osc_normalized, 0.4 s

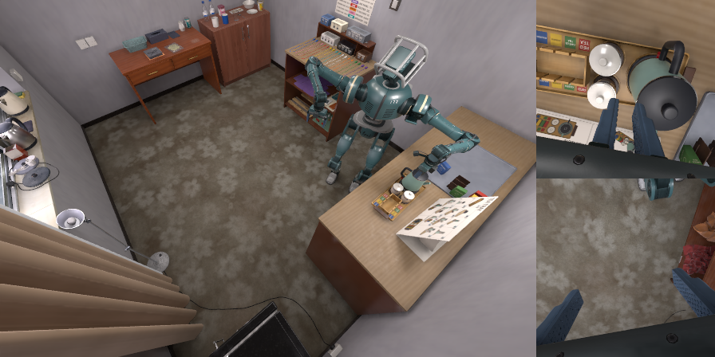R 325 -342 204, 0 0 -100, 0 100 0, 110. L 433 359 201, 1 0 -100, -92 40 -1, 19. Base. Camera 1489 2 1298, -45 -30 -84, -52 86 -3

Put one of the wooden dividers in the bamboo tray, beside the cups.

[0.000, 0.000, 0.000, 0.000, 0.000, 0.000, -1.00, -0.356, 0.475, 0.007, 0.000, 0.000, 0.000, 0.66, 0.000, 0.000, 0.000]
